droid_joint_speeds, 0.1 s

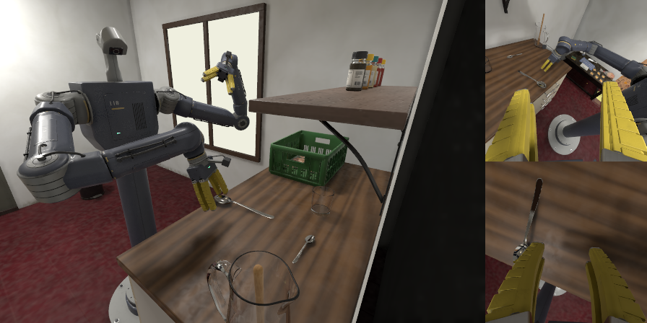R joints 75 22 -78 100 -146 101 28, 628 -2 93, 27 20 -94, 31 -95 -11, 75. L joints 49 55 24 132 -98 121 -2, 343 315 457, 39 -80 -45, -69 -58 43, 110. Camera 1106 -471 502, -57 73 -37, 79 62 0

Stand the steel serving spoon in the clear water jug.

[0.04, -0.58, -0.21, -0.51, 0.16, 0.40, 0.20, 0.33, 0.00, 0.00, 0.00, 0.00, 0.00, 0.00, -0.01, 0.00]
